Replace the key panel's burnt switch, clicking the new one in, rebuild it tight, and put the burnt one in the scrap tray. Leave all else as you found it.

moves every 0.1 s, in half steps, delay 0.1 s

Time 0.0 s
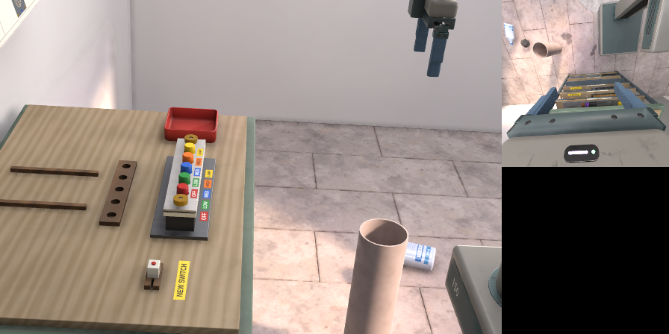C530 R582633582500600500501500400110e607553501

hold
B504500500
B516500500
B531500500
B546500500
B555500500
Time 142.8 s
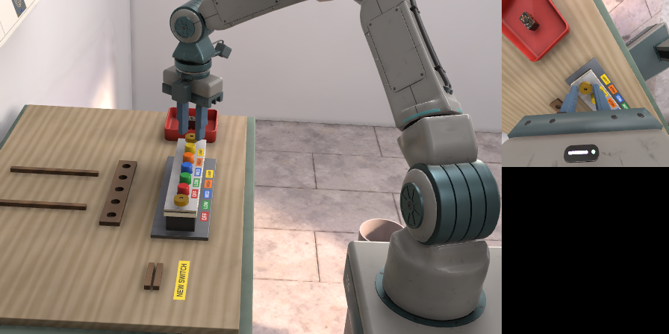C530 R476681588500600500594500465030e549587554

R500508500500376500500e524532534
R500508500500378500500e524530529
R500506500500376500500e521530526
R501506498500376500500
R500502500500392500470
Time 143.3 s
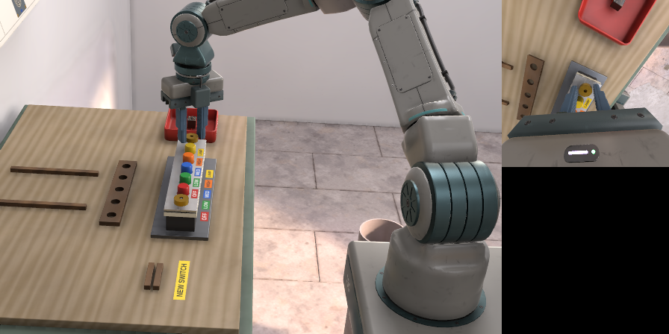C530 R476682588500600500574500567030e555595561

R500500500500474500500
R500500500500564500500e491486490
R500500500500614500500
R500500500500624500500
R500500500500624500500
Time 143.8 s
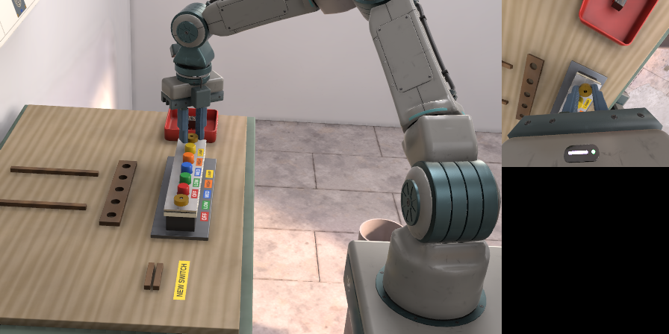C530 R476682588500600500595500531024e552592559

R500500500500624500500e479476476
R500500500500624500500
R500500500500624500500
R500500500500624500500
R500500500500624500500e475482474
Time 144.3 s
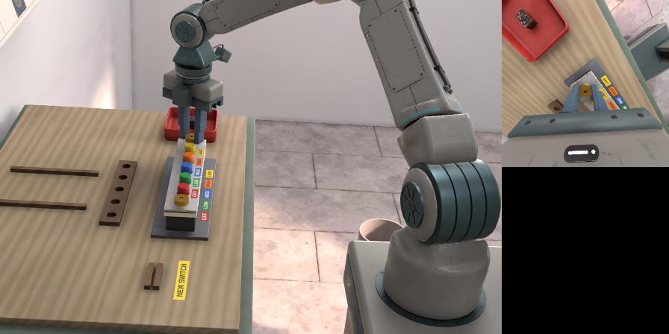C530 R476682588500600500571500429024e546585552

R500500500500624500500
R500500500500624500500
R500500500500624500500
R500500500500624500500e474490476
R500500500500624500500
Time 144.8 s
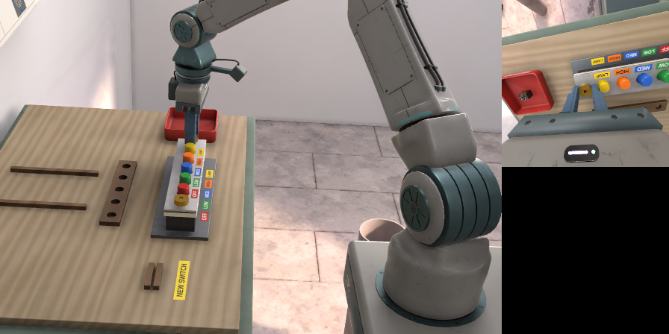C530 R476683588500600500469500405024e540581545

R500500500498624499500
R500500500500624500500
R500500500500624500500
R500500500500624500500
R500500500500624500500e476496479
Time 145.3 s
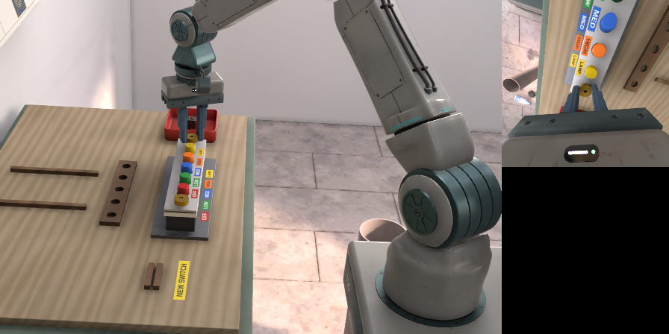C530 R476683588500600500401500484023e532579538

R500500500500624500500
R500500500500624500500
R500500500500624500500
R500500500500616500500
R500500500500576500500
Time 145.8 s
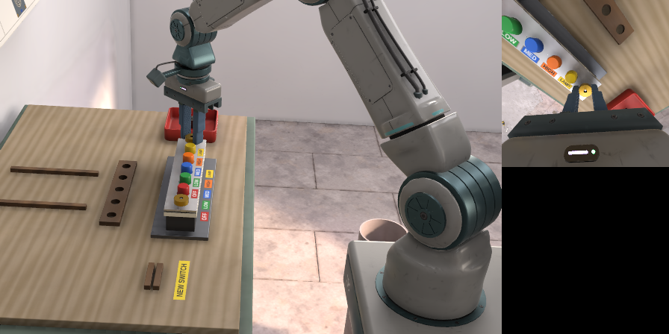C530 R476683588500600500440500580023e526579531

hold
hold
R500498500500500500500
hold
R500500500500492500510
R500500500500452500507e516500514
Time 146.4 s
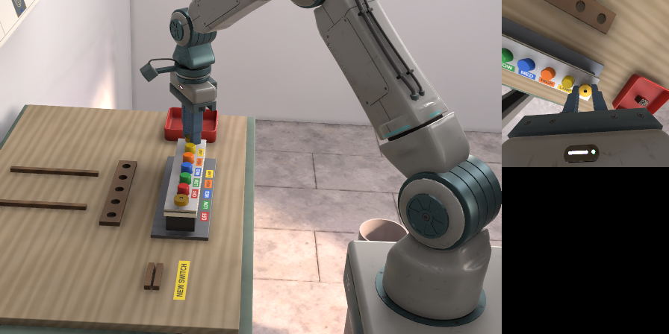C530 R476683588500600500449500586033e525579531

R500500500500406500500
R502496501500382500500
R501494498500376500500
R499492497500376500500
R500492500500376500500e531502528
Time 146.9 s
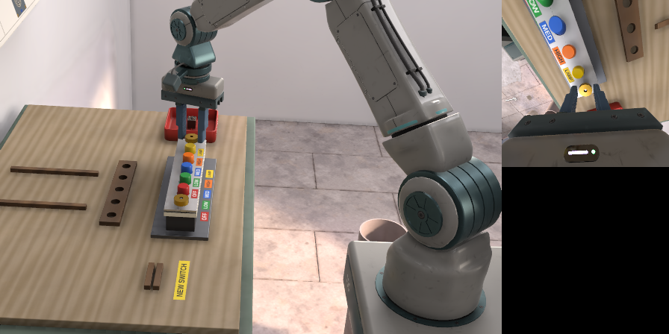C530 R476682588500600500400500508030e531579536

R499492502500376500500e532504528
R500492500500376500500e531506528
R500494500500376500500
R500498500500376500500
R500500500500376500500
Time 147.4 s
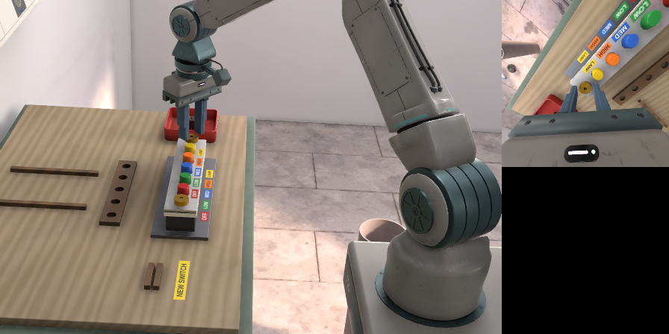C530 R476680588500600500448500415030e539580543

R500500500501376498500
R501500498501376498500e526514528
R500500500500376500500
R502500501500376500500
R500502500500376500500
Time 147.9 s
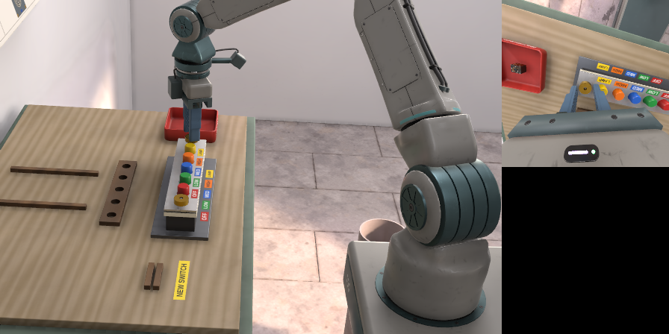C530 R476680588500600500552500415030e546584549

R501506498500376500500
R500506500500376500500e525526532
R500508500500376500500
R500508500500376500500
R500508500500376500500
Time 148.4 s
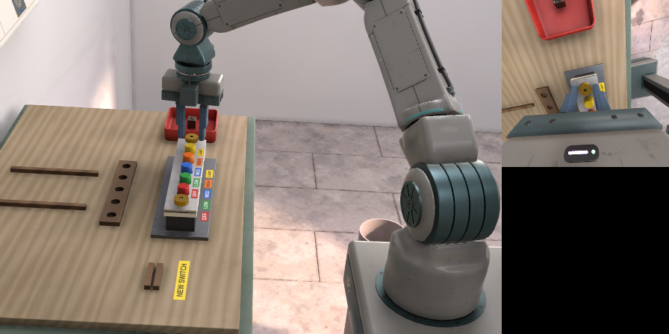C530 R476682588500600500600500508030e551590557

R500508500500376500500e522532529
R500504500500376500500e522534529
R500502500500394500470
R500500500500474500500
R500500500500562500500
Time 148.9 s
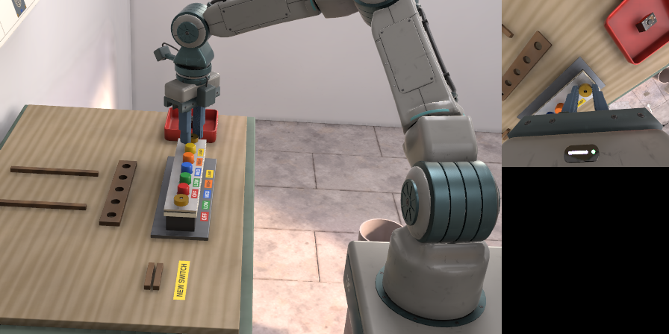C530 R476683588500600500560500580025e555596562

R500500500500614500500e484474480
R500500500500624500500
R500500500500624500500
R500500500500624500500
R500500500500626500500e478478473
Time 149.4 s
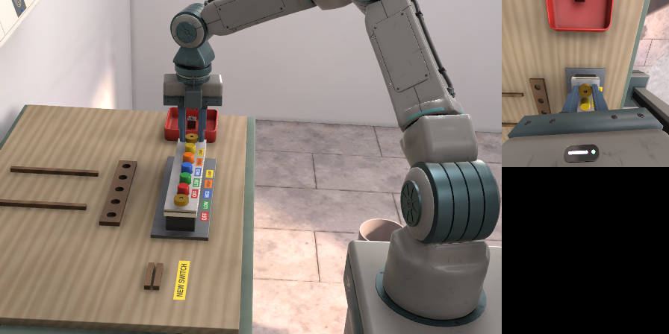C530 R476683588500600500599500488025e550589556

R500500500500624500500
R500500500500624500500
R500500500500624500500
R500500500500624500500e475482474
R500500500500624500500
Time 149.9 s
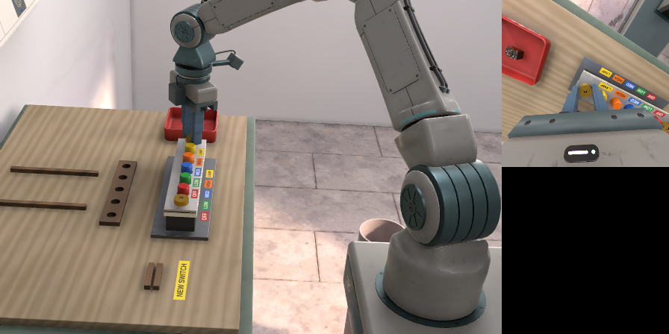C530 R476683588500600500534500406025e544584549

R498500499500624500500
R498500499500624500500
R500500500500624500500e474490476
R500500500500624500500
R500500500500624500500
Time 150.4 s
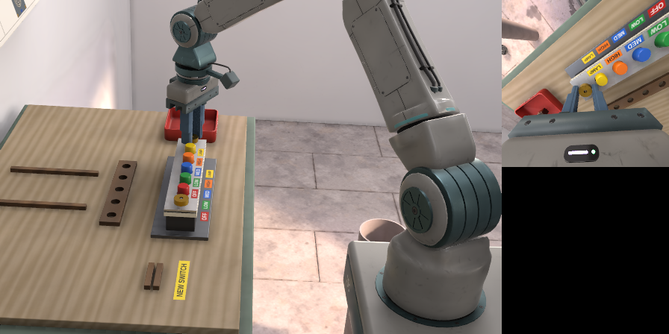C530 R476683588500600500432500427025e537580542

R500500500500624500500
R500500500500624500500
R500500500500624500500e476498479
R500500500500624500500
R500500500500624500500
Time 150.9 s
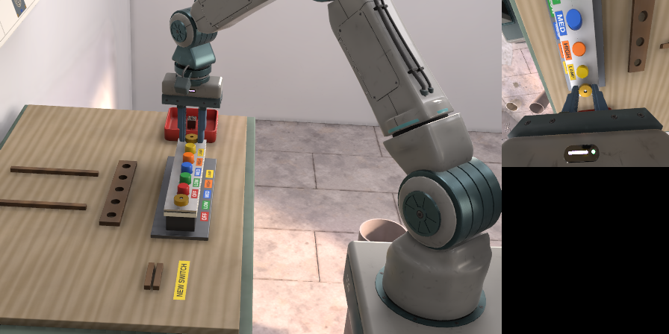C530 R476683588500600500404500528025e530579535

R500500500500624500500
R500500500500616500500
R500500500500576500500
hold
R500500500500506500500
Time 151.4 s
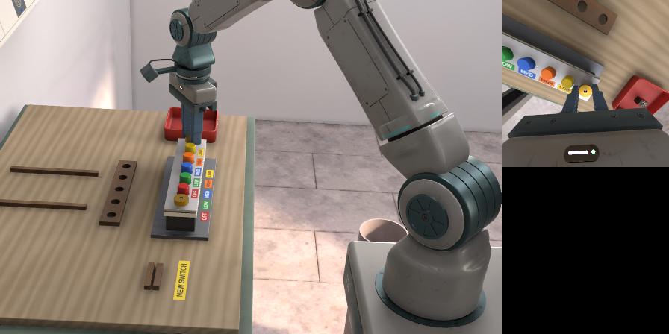C530 R476683588500600500451500587025e525579530

hold
hold
R500500500500450500510
R500500500500402500505e527498524
R502496501500376500500
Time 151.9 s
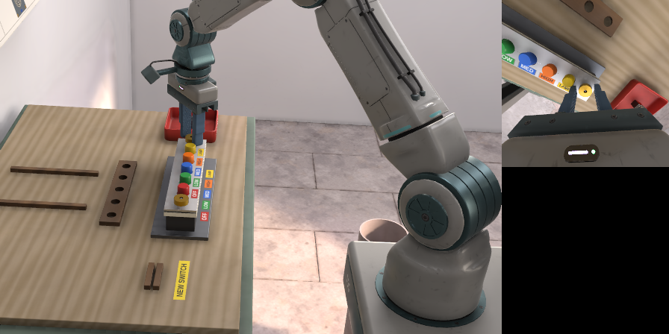C530 R476683588500600500426500567032e527579533

R502492501500376500500
R498492499500376500500
R498492499500376500500
R500492500500376500500
R503492499500376500500e532504528
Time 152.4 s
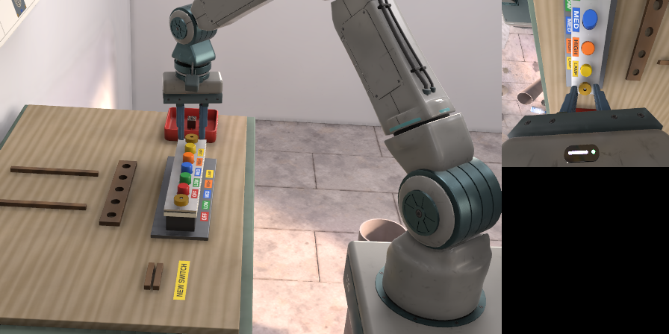C530 R476681588500600500407500464030e534579538

R501494498500376500500
R500496500500376500500
R500500500500376500500
R500500500501376498500
R500500500501376498500e526516530
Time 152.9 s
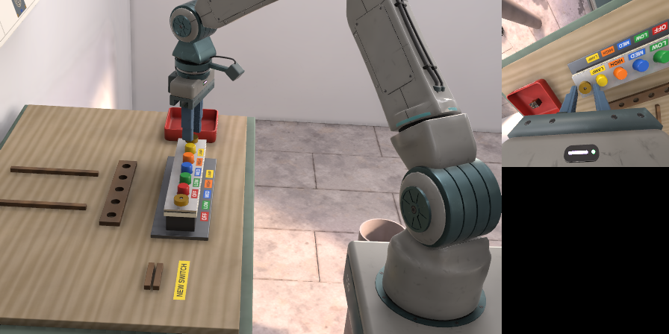C530 R476680588500600500500500400030e541581545

R500500500500376500500
R502502501500376500500
R500502500500376500500
R498504499500376500500
R500506500500378500500e525526532
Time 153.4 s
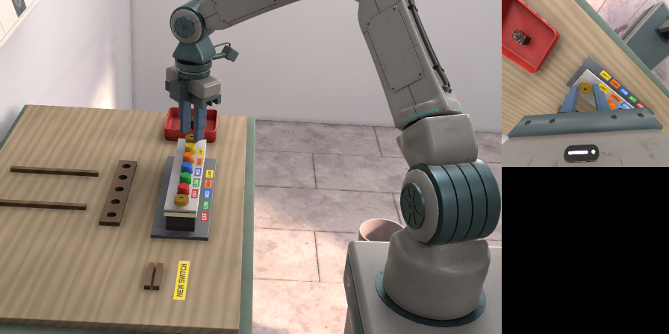C530 R476680588500600500584500445030e548585552

R502508501500376500500
R500510500500376500500
R498510499500376500500
R500508500500376500500
R500504500500376500500e522534529
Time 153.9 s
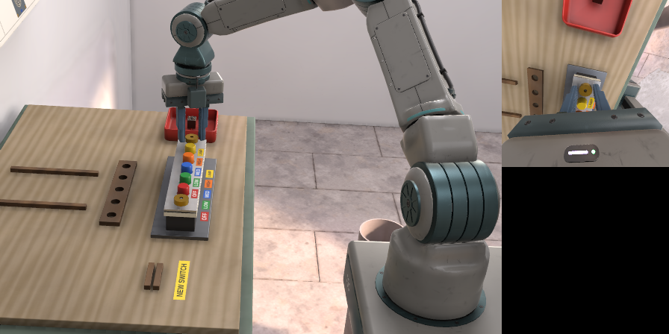C530 R476683588500600500587500550030e553593559

R502502501500392500470
R500500500500474500500
R501500498500564500500
R501500498500614500500
R501500498500624500500e481474476
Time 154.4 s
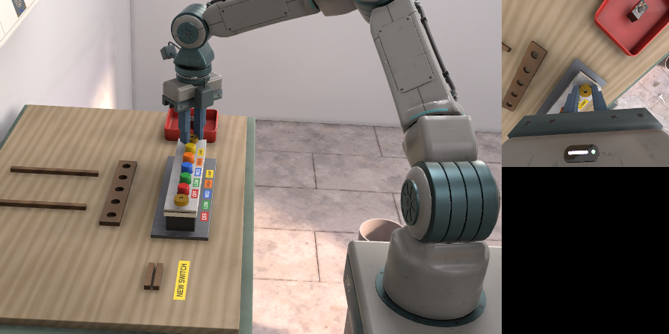C530 R476683588500600500586500551023e553593560

R501500498500626500500
R501500498500626500500
R501500498500624500500
R500500500500624500500
R500500500500624500500e476482477
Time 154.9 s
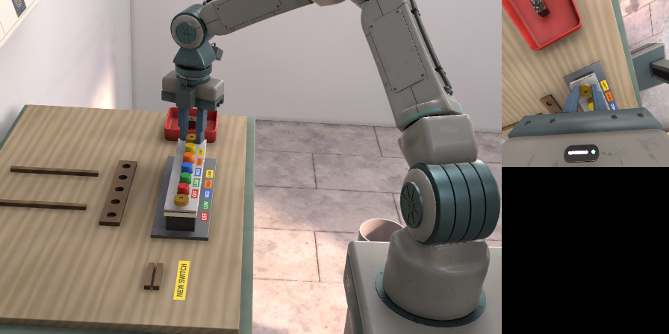C530 R476683588500600500584500446023e547586553

R500500500500624500500
R500500500500624500500
R498500499500624500500
R498500499500624500500
R498500499500624500500
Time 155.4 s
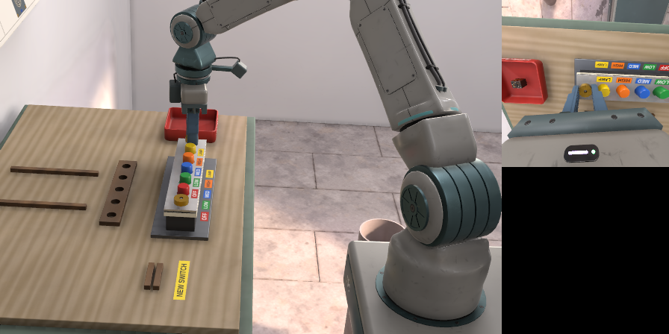C530 R476683588500600500491500400023e541582546

R500500500500624500500e476490477
R500500500500624500500
R500500500500624500500
R500500500500624500500
R500500500500624500500
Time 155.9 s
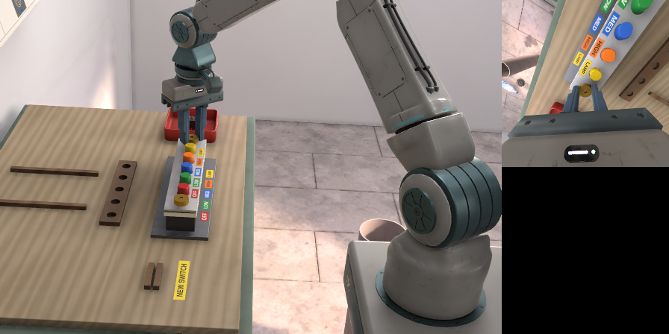C530 R476683588500600500407500463023e534580539

R500500500500624500500e476496477
R500500500500624500500
R500500500500624500500
R500500500500624500500
R500500500500616500500
